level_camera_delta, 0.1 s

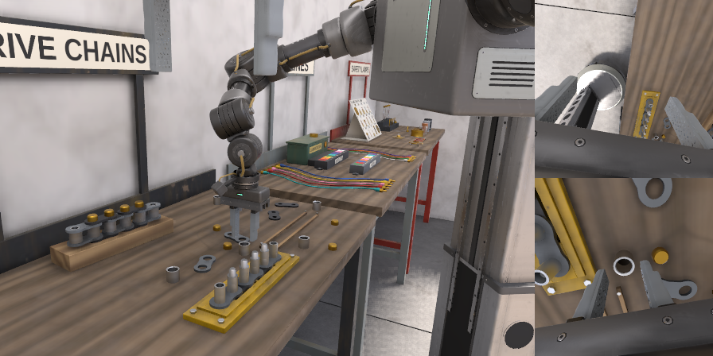R -45 387 945, 0 100 0, -89 0 46, 41. L -52 -8 377, 0 100 0, -83 0 56, 110. Base. Camera 440, 1 25 97, 100 -3 0

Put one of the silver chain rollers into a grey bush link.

R500507500500500500500 B500500500
